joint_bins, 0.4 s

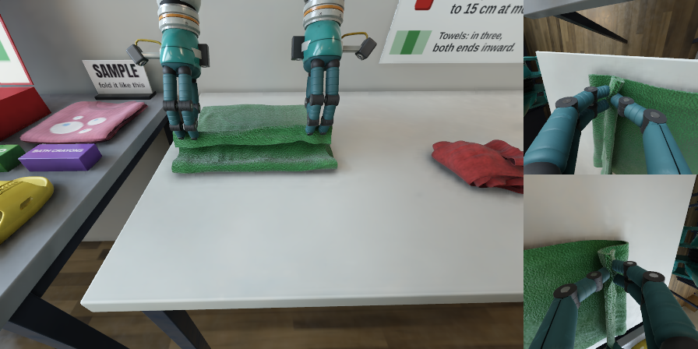R joints 92 5 -79 2 100 -104 -167, 527 -94 881, -41 0 -91, -91 -2 41, 0, tips 0 -9 145, 12 7 147, -12 9 148. L joints 88 19 -79 26 -78 102 25, 526 128 872, -42 0 -91, 91 1 -42, 0, tips 0 8 145, 12 -8 146, -12 -8 147. Torso joints 483. Base. Head 0 40. Camera 193 0 1049, 77 0 -64, 0 -100 0

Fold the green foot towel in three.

127 135 129 143 129 129 136 0 128 128 128 128 128 128 128 128 128 126 146 129 167 126 115 148 0 128 128 128 128 128 128 128 128 128 128 128 128 128 128 128
